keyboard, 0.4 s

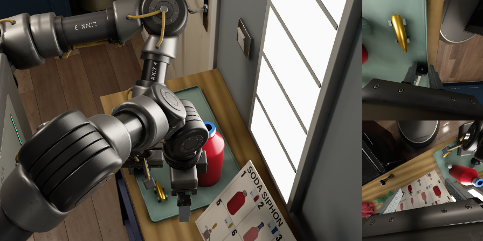R 1 1035 601, 0 100 0, -8 0 100, 110. L -107 1306 817, -9 98 20, -100 -8 -5, 29. Camera 2100, 0 80 60, 100 0 0

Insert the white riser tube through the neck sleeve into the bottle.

L> d5 r21 w3 x4
